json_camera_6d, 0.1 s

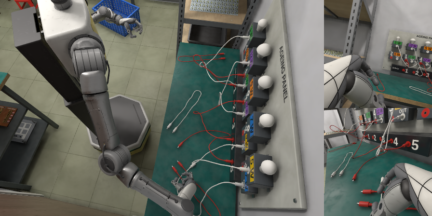R 86 334 974, -32 -18 93, 86 -46 21, 10, tips 17 32 122, 18 70 123, 7 46 80, -11 44 71. L -153 -464 1272, 49 86 14, -85 44 28, 11, tips 17 -32 122, 18 -70 124, 7 -47 80, -11 -44 71. Base. Camera 1868, -2 -45 -90
{"right": {"position": [0.086, 0.334, 0.974], "rotation": [-0.390, -0.869, -0.305, 0.863, -0.460, 0.208], "gripper": 0.010, "thumb": [0.017, 0.032, 0.122], "index": [0.018, 0.070, 0.123], "middle": [0.007, 0.046, 0.080], "ring": [-0.011, 0.044, 0.071]}, "left": {"position": [-0.153, -0.464, 1.272], "rotation": [-0.176, 0.256, -0.951, -0.853, 0.442, 0.276], "gripper": 0.011, "thumb": [0.017, -0.032, 0.122], "index": [0.018, -0.070, 0.124], "middle": [0.007, -0.047, 0.080], "ring": [-0.011, -0.044, 0.071]}, "base": [0.000, 0.000, 0.000]}

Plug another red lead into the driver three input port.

{"right": {"position": [0.080, 0.329, 0.983], "rotation": [-0.390, -0.869, -0.304, 0.864, -0.460, 0.207], "gripper": 0.010, "thumb": [0.017, 0.032, 0.122], "index": [0.018, 0.070, 0.123], "middle": [0.007, 0.047, 0.080], "ring": [-0.011, 0.043, 0.070]}, "left": {"position": [-0.152, -0.463, 1.271], "rotation": [-0.175, 0.255, -0.951, -0.854, 0.442, 0.275], "gripper": 0.011, "thumb": [0.016, -0.032, 0.122], "index": [0.018, -0.070, 0.123], "middle": [0.007, -0.047, 0.080], "ring": [-0.011, -0.044, 0.071]}, "base": [0.000, 0.000, 0.000]}
